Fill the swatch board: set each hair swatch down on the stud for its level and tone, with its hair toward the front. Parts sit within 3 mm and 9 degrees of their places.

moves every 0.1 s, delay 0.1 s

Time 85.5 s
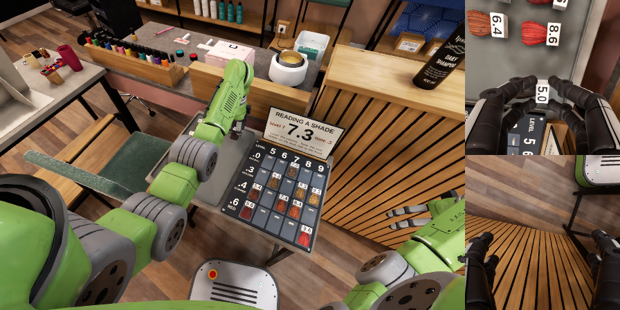C556 R634652289500600500402500519126t518426647i518574647m482574647r482426647e571611251 L502655385500600500532500595014t519515646i518485647m482484646r482515646e473600315 E510556

L542499463499504500500
L542499463499505500500
L542499464500506500500
L538502466500505500500
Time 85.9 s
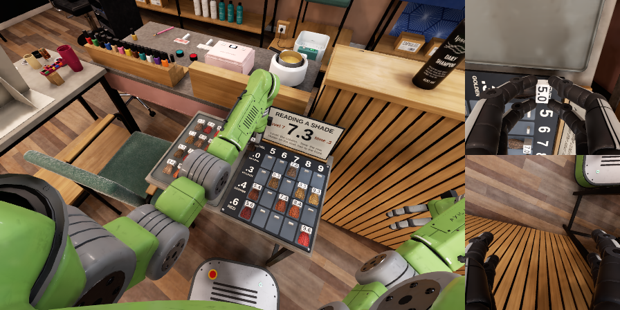C556 R634652289500600500402500519126t518426647i518574647m482574647r482426647e571611251 L520654371500600500538500592013t519515646i518485647m482484646r482515646e479603306 E510556

L533507470499504499500
L524511478
L512513488
L503510496
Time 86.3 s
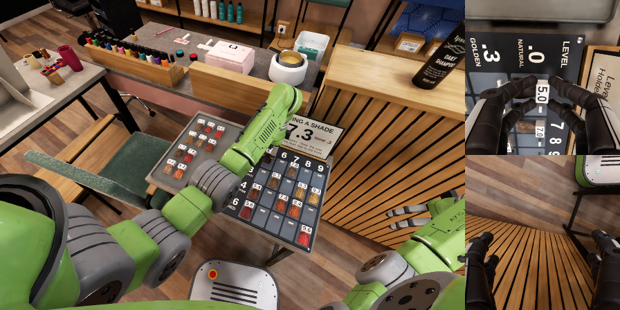C556 R634652289500600500402500519126t518426647i518574647m482574647r482426647e571611251 L533658360500600500543500590013t519515646i518485647m482484646r482515646e485606300 E510556

L500504499
L499500499
hold
hold
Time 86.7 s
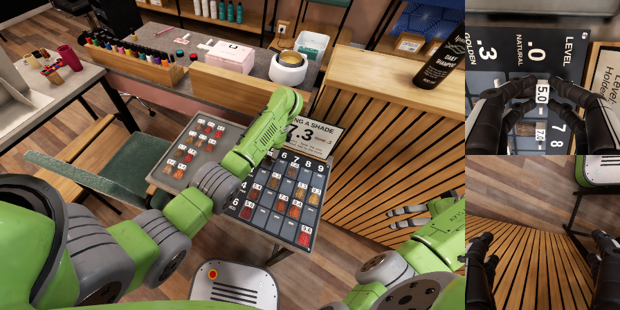C556 R634652289500600500402500518126t518426647i518574647m482574647r482426647e571611251 L533660359500600500542500591013t519515646i518485647m482484646r482515646e485607300 E510556

hold
L498502499500499500500
L498503499500497500500
L498504499
L499504499
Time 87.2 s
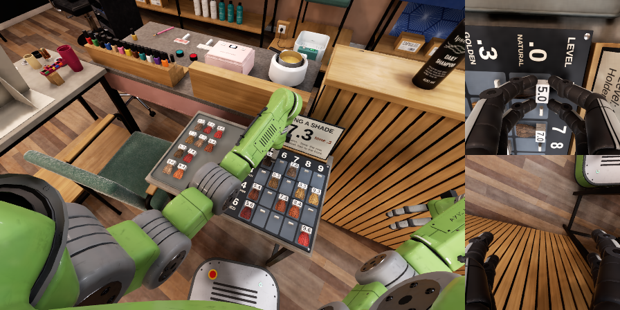C556 R634652289500600500402500519126t518426647i518574647m482574647r482426647e571611251 L533661359500600500541500591013t519515646i518485647m482484646r482515646e485608299 E510556

L499505499
L499505499
hold
hold
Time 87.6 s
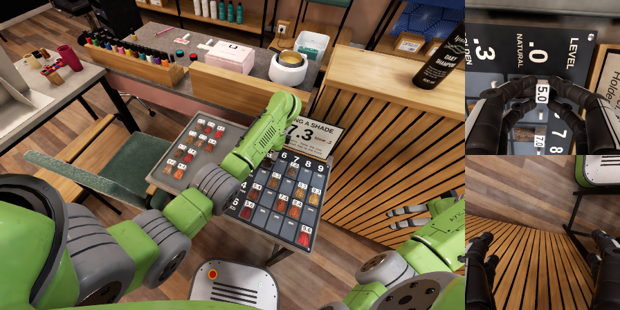C556 R634652289500600500402500519126t518426647i518574647m482574647r482426647e571611251 L533663359500600500540500592013t519515646i518485647m482484646r482515646e485609299 E510556

L499500499
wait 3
Lt500499500i500501500m500501500r500499500
Lt499500500i500501500m500501500r500499500
Lt500501500i500499500m500499500r500501500
Lt500502500i500498500m500498500r500502500
Lt500503500i500497500m500497500r500503500
Li500497500m500497500r500503500
